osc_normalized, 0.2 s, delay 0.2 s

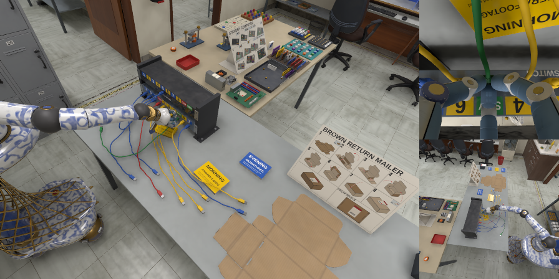R 735 -366 85, 72 2 -69, 33 87 37, 4, tips 0 -13 146, 10 5 146, -5 2 145. Base. Camera 198 -1026 944, 51 39 -77, 68 -73 8

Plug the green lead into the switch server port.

[0.041, 0.011, 0.001, 0.000, 0.000, 0.000, 1.00, 0.000, 0.000, 0.000, 0.000, 0.000, 0.000, 0.000, 0.000, 0.000, -0.001, 0.000, -0.001]
